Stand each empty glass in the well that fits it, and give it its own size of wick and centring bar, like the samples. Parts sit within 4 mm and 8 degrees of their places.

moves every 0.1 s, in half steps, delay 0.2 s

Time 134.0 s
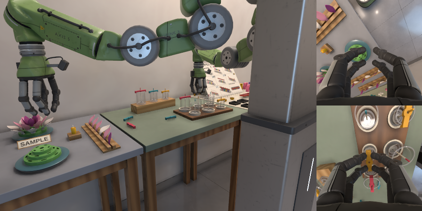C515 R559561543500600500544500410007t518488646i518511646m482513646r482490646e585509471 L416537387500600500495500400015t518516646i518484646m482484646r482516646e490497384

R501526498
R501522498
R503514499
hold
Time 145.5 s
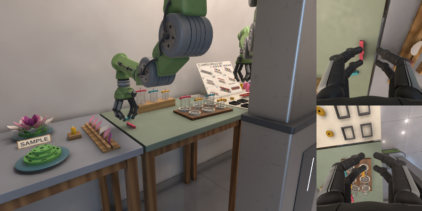C515 R625543542499600500547501412019t518482646i518518646m482518646r482483646e606498469 L459573475500600499423500436031t518523646i518477646m482477646r482523646e499515411

L499504502
hold
hold
hold
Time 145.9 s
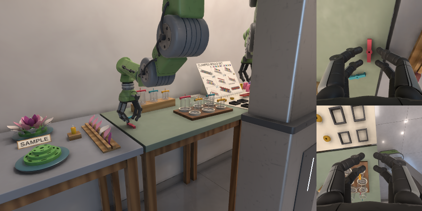C515 R633542540500600500547500412019t518482646i518518646m482518646r482483646e608498469 L462578481500600500420499440031t518523646i518477646m482477646r482523646e499515413

hold
hold
L497500496
R497496496
L497500496
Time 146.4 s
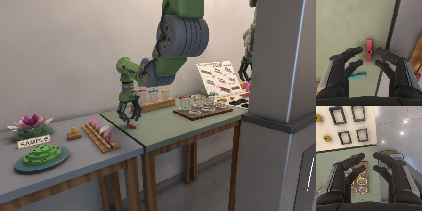C515 R632542540500600500547500412019t518482646i518518646m482518646r482483646e608498469 L462577481500600500420500440031t518523646i518477646m482477646r482523646e499515413

hold
hold
hold
L502514497t500495500i500505500m500505500r500495500
L504528497501502498500
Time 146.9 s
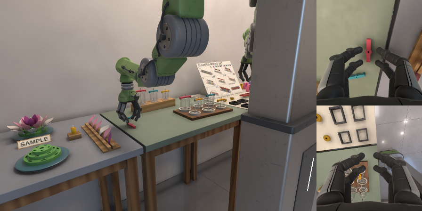C515 R632542540500600500547500412019t518482646i518518646m482518646r482483646e607498469 L462578481500600500420500440031t518523646i518477646m482477646r482523646e499515413

L502530497t500495500i500505500m500505500r500495500
L499522497t500495500i500505500m500505500r500495500
Lt500495500i500505500m500505500r500495500
Lt500495500i500505500m500505500r500495500
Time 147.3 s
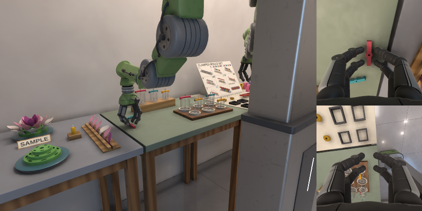C515 R632542540500600500547500412019t518482646i518518646m482518646r482483646e607498469 L462581481500600500419500441022t518519646i518480646m482480646r482520646e499517413

L501500498t500495500i500505500m500505500r500495500
Lt500495500i500505500m500505500r500495500
Lt500501500i500501500m500505500r500498500
Lt500497499i500506498m500505498r500495498
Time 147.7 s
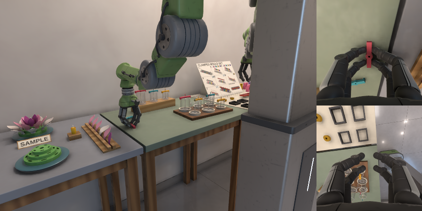C515 R632542540500600500547500412019t518482646i518518646m482518646r482483646e607498469 L462584481500600500419500441010t518512647i518486647m482487647r482513647e499517413

Lt500492496i500511495m500510495r500489495
Lt500488495i500515493m500514493r500485493
Lt500490495
hold
hold
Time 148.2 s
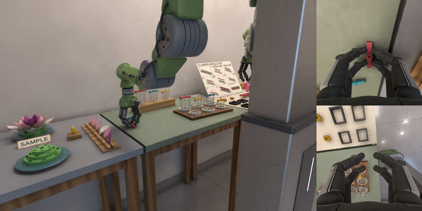C515 R632542540500600500547500412019t518482646i518518646m482518646r482483646e607498469 L462584481501600500419500441007t518511646i518488646m482489646r482512646e499517413

L512486502500504500500
L529472509500510500500
L551466519500522500500
L568468526500532500500
L578470529500536500500
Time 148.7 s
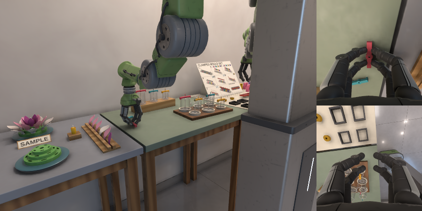C515 R632542540500600500547500412019t518482646i518518646m482518646r482483646e607498469 L465581482500600500417500444007t518511646i518488646m482489646r482512646e500517413

L579470530500538500500
L581470531500538500500
L582470529501538498500
L579472530501538498500
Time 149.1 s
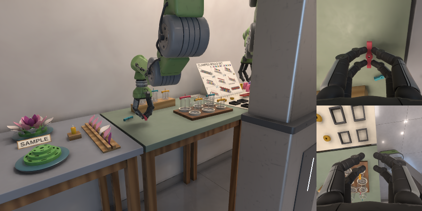C515 R632542540500600500547500412019t518482646i518518646m482518646r482483646e607498469 L481575488500600500406500466007t518511646i518488646m482489646r482512646e505515415

L579472530500538500500
L581472531500538500500
L582472529499538497500
L579472530501536498500
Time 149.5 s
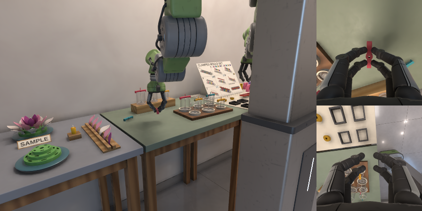C515 R632542540500600500547500412019t518482646i518518646m482518646r482483646e607498469 L496570494500600500401500490007t518511646i518488646m482489646r482512646e510512419

L579472530501536498500
L581472531501538498500
L581470531501538498500
L580470529500538500500
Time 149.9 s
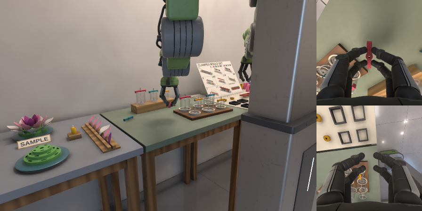C515 R632542540500600500547500412019t518482646i518518646m482518646r482483646e607498469 L515564502500600500402500520007t518511646i518488646m482489646r482512646e515508425

L580472529500538500500
L579472530501538498500
L579472530501536498500
L579472530501536498500
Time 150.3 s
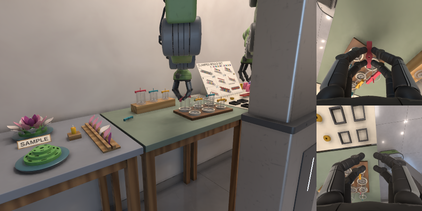C515 R632542540500600500547500412019t518482646i518518646m482518646r482483646e607498469 L531558508499600499410500544007t518511646i518488646m482489646r482512646e522502432

L582474529501538498500
L582474529501538498500
L582478529500538500500
L578486529502534501500
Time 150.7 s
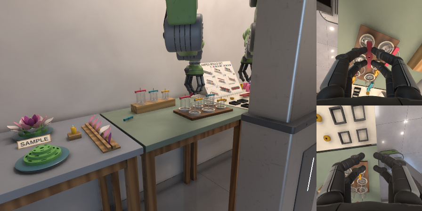C515 R632542540500600500547500412019t518482646i518518646m482518646r482483646e607498469 L550552515500600499428500569007t518511646i518488646m482489646r482512646e531495441

L571496525503532499500
L546512516501522498500
L521520507501512498500
L505516498
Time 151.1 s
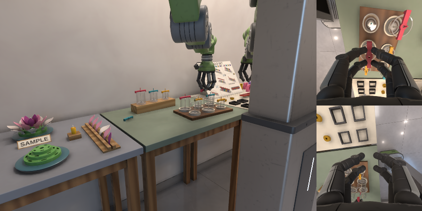C515 R632542540500600500547500412019t518482646i518518646m482518646r482483646e607498469 L567550522499600499448500585007t518511646i518488646m482489646r482512646e540485449

R497498496
hold
hold
L499498497
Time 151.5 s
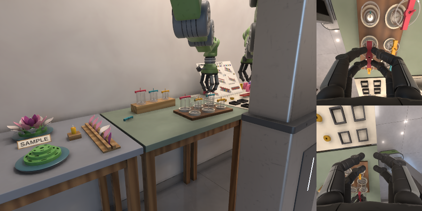C515 R632542540500600500547500412019t518482646i518518646m482518646r482483646e607498469 L570553523500600499453501588007t518511646i518488646m482489646r482512646e542483451

hold
L499498497500502500500
hold
hold
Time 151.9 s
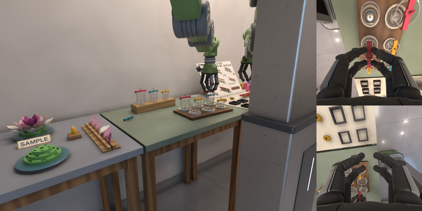C515 R632542540500600500547500412019t518482646i518518646m482518646r482483646e607498469 L570553523500600499453501588007t518511646i518488646m482489646r482512646e542483451

hold
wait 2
L498498495
hold
hold
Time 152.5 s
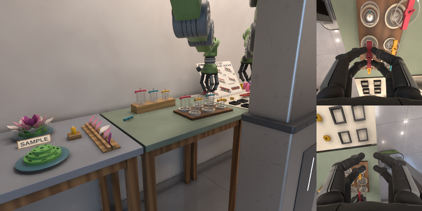C515 R632542540500600500547500412019t518482646i518518646m482518646r482483646e607498469 L570553523500600499453501588007t518511646i518488646m482489646r482512646e542483451

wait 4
L499508497
L500518500503498499500
L498524499
L499524497
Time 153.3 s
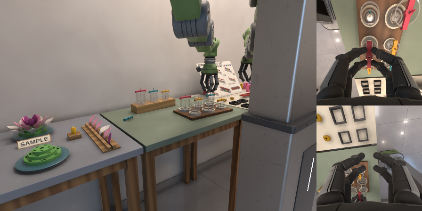C515 R632542540500600500547500412019t518482646i518518646m482518646r482483646e607498469 L570553523500600499453501588007t518511646i518488646m482489646r482512646e542484451

L500522496
L500520496
L498512495
hold
